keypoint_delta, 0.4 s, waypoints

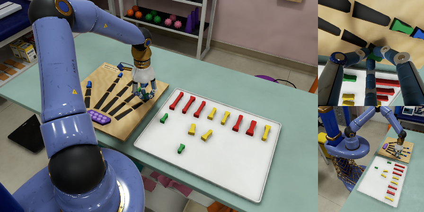R -63 693 758, 0 100 0, 74 0 67, 9, tips 0 -11 146, 12 6 148, -12 6 147. Base. Camera 741, 0 71 71, 100 1 0

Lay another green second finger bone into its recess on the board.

R500516499507499507492499495t500502499i493499497m506499497 B500500500
